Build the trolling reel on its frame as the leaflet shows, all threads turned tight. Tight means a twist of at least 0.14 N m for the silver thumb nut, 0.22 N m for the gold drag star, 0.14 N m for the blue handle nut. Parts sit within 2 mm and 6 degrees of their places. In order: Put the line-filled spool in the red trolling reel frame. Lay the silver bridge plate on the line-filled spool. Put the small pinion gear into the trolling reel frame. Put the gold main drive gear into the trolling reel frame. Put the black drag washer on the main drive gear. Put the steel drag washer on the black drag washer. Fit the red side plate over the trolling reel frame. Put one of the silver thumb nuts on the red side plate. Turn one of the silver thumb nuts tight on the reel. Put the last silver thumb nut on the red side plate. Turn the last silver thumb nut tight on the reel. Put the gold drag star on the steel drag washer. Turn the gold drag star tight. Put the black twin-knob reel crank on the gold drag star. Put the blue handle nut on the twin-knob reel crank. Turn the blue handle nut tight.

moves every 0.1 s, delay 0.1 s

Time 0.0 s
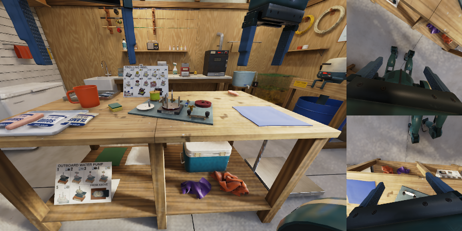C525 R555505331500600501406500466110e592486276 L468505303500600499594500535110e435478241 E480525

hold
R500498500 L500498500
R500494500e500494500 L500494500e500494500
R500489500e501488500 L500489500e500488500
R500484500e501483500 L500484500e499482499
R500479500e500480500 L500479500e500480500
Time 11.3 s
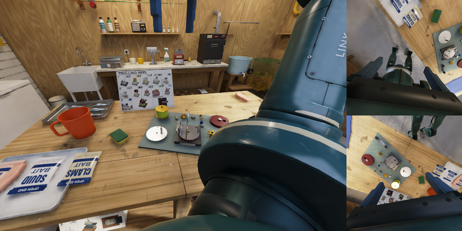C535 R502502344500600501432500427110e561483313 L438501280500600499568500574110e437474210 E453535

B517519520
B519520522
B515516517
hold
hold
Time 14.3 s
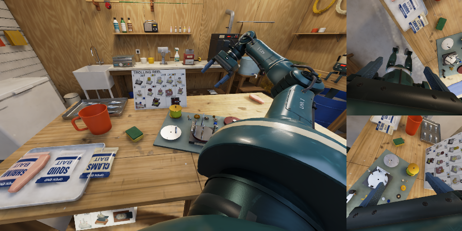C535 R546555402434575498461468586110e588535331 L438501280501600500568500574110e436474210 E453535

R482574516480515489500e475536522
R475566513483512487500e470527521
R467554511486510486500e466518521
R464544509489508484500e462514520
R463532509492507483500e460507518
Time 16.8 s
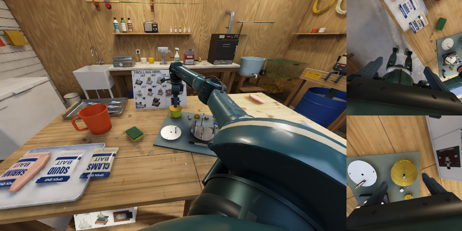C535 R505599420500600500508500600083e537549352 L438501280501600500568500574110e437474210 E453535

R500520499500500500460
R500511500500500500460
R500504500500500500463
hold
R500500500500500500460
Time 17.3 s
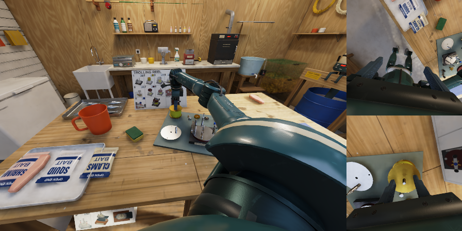C535 R505604420500600500508500600043e537551352 L438501280501600500568500574110e437474210 E453535

R500500500500500500462
hold
hold
hold
hold
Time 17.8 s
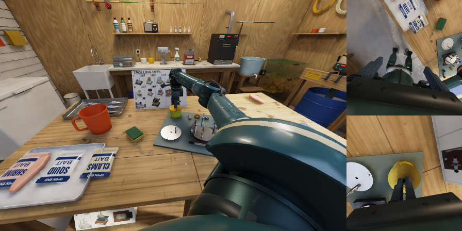C535 R505604420500600500508500600007e537551352 L438501280501600499568500574110e437474210 E453535

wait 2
R500490500
R500478499
R502463497
R506454492
R513455482
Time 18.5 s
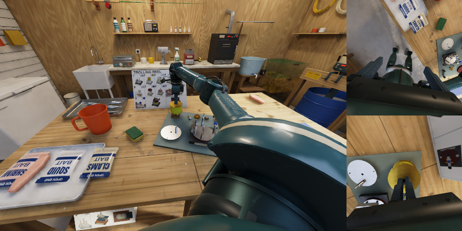C535 R506594419500600500508500600007e538548352 L438501280501600499568500574110e437474210 E453535

R520462472
R527471463
R529477459
R530481457
R530482457498500500500
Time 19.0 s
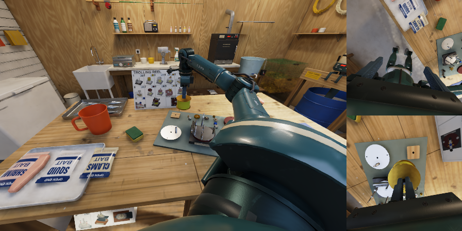C535 R519576400500600501508499600007e566545346 L438501280501600499568500574110e437474210 E453535

R531483457
R531483457
R531483456
R530485457
R527495461
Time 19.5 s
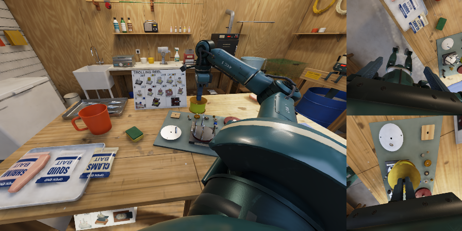C535 R534569380500600500508500600007e584544336 L438501280501600499568500574110e437474210 E453535

R523506467
R514514480
R505516493
R500511499
hold
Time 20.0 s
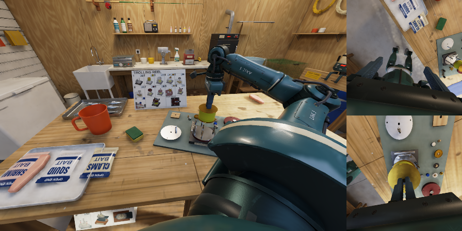C535 R542574369501600500508500600007e596543323 L438501280501600499568500574110e437474210 E453535

hold
hold
hold
R500507502
R501515504
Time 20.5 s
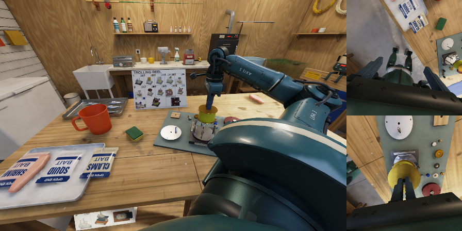C535 R542575369500600500508500600007e597543323 L438501280500600499568500574110e437474210 E453535

R501522503e503502497
R501525501e503504497
R500527499e504501495
R500526499
R500523499
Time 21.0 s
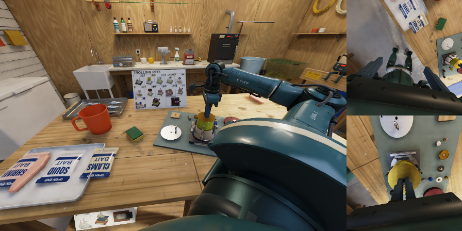C535 R542590370500600500508500600007e598543321 L438502280500600499568500574110e437474210 E453535

R500518499500501501500
R500510499
R500502500500500500500
hold
R500498500
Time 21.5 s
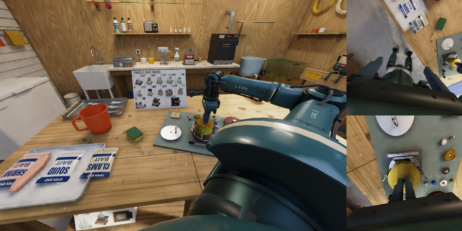C535 R542595370500600500508500600007e599543320 L438502280500600499568500574110e436474210 E453535

hold
R500501500
R500503500
R500504500
R500503500
R500503500
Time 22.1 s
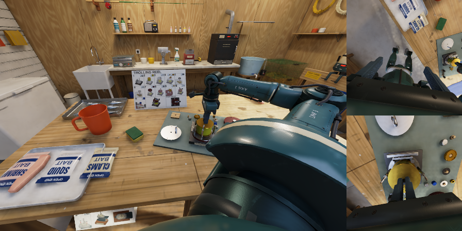C535 R543597370500600500508500600007e599543320 L438502280500600499568500574110e437474210 E453535

R500504500
R500504500
R500503500
hold
R500501500
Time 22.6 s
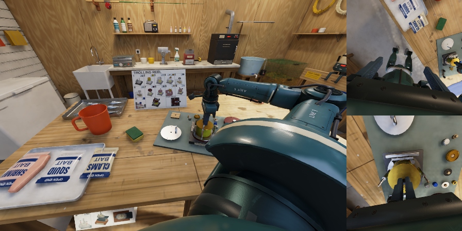C535 R543599370500600500508500600007e599543320 L438502280500600499568500574110e437474210 E453535

R500499500
hold
hold
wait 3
R500500500500500500518
hold
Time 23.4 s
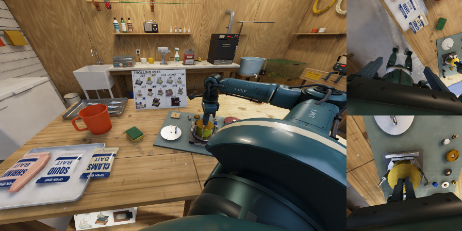C535 R543599370500600500508500600008e599543320 L438502280501600499568500574110e437474210 E453535

hold
hold
hold
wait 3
R496493500
R491487501500500500505
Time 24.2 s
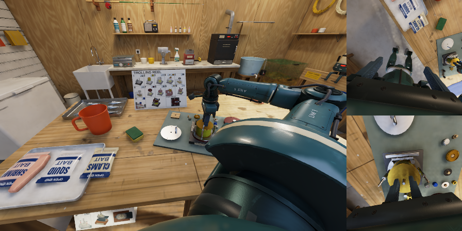C535 R542599370500600500508500600025e599543320 L438502280500600499568500574110e437474210 E453535

R478487503
R466492505
R457496506
R454499506
R453501506
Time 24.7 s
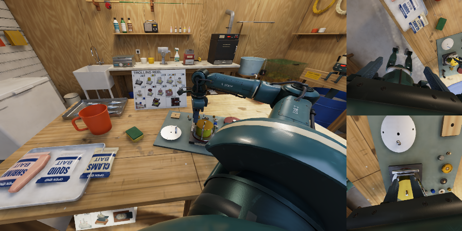C535 R524594373500600500508500600030e587545333 L438502280500600500568500574110e437474210 E453535

R454503506
R459508505
R467514504
R481517503
R493515501
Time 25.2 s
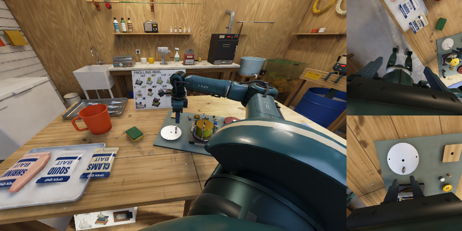C535 R505599375500600500508500600030e573548343 L438502280500600499568500574110e437474210 E453535

R499509500
R500503500
hold
hold
R500507499
R500514498
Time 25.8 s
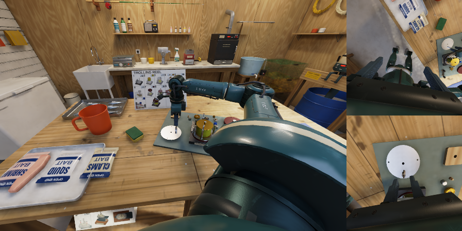C535 R505601375500600500508500600030e573549343 L438502280500600499568500574110e437474210 E453535

R500519498
R500521499
R500522500
R500522500
R500519500
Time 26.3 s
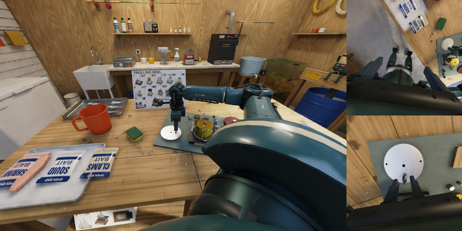C535 R505612375500600500508500600030e573551343 L438502280501600500568500574110e437474210 E453535

R500514500
R500508500
hold
hold
R500499500500500500470
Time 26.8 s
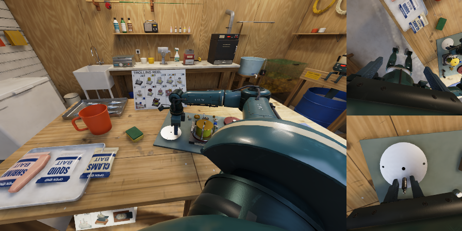C535 R505617375500600500508500600030e572552343 L438502280501600500568500574110e437474210 E453535

hold
hold
hold
hold
hold
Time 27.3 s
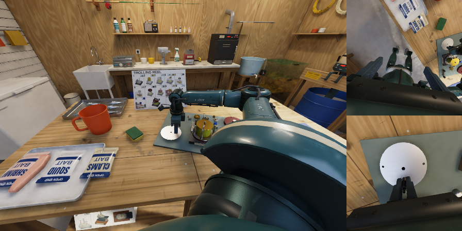C535 R505617375500600500508500600011e572551343 L438502280501600500568500574110e437474210 E453535

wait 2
R500491500
R500480500
R500466500
R503458499
R510454499
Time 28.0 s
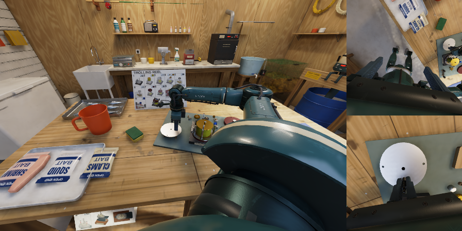C535 R505607375500600500508500600011e573549343 L438502280501600499568500574110e437474210 E453535

R520456498
R532463496
R541471494
R546478494
R548483493
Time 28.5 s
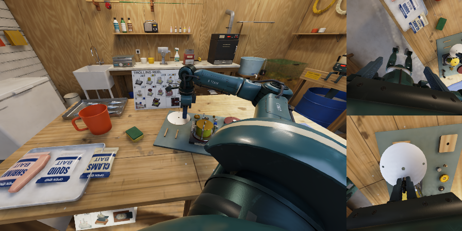C535 R518589373500600500508500600011e583545337 L438502280501600499568500574110e437474210 E453535

R549485493e530498470 Le500500499
R548486494
R545492494
R540500494
R525509496
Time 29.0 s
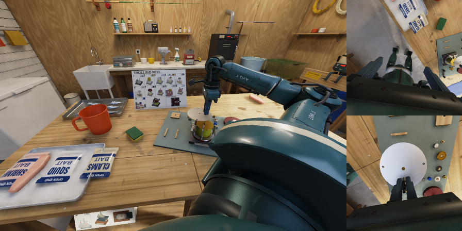C535 R545581369500600500508500600011e600543318 L438502280501600499568500574110e437474210 E453535

R510514499
R501510500
hold
R500500500
hold
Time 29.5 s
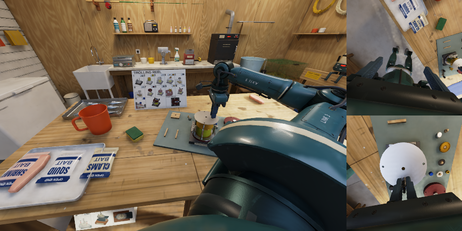C535 R550586368500600500508500600011e602543316 L438502280501600499568500574110e437474210 E453535

R500500500
R499502500
R499504499
R500505499
R501505500
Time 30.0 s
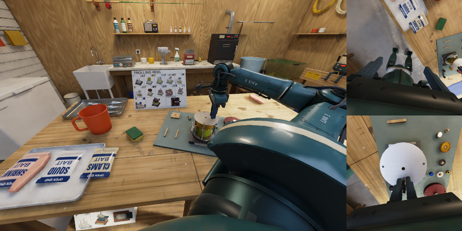C535 R550587368500600500508500600011e602543315 L438502280500600499568500574110e437474210 E453535

R500505500
R500505500
R500505500
R500505500
R500505500
